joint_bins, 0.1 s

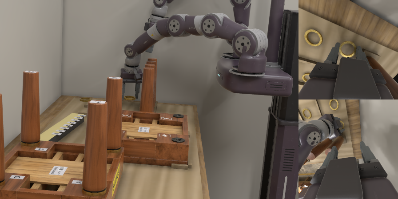R joints 10 1 34 95 6 40 -14, 445 -245 1105, 17 3 -98, 0 -100 -4, 73. L joints -36 72 11 42 15 45 -52, 520 -194 896, 4 -25 -97, -98 -21 1, 53. Torso joints 782. Base. Camera 344 2016 1391, 4 -97 -22, -100 -5 6

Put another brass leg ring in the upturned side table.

124 144 125 113 127 130 133 197 135 119 132 137 127 125 134 120 128 128 128 128
